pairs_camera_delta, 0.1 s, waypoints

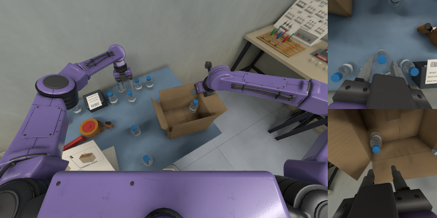R 184 -96 664, -12 9 99, -96 23 -14, 49. L -223 -131 770, 7 69 72, -96 24 -14, 49. Base. Head 0 60. Camera 758, 0 -50 -87

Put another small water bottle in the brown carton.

R: position x=-66 y=+4 z=-52 rotation rx=+0.2 ry=+0.0 rz=-0.4 | L: position x=+0 y=+0 z=+1 rotation rx=+0.6 ry=+0.1 rz=+0.6 | base forward=+0 left=+0 turn_left=+0.0 | head pan=-0.2 tilt=-0.2
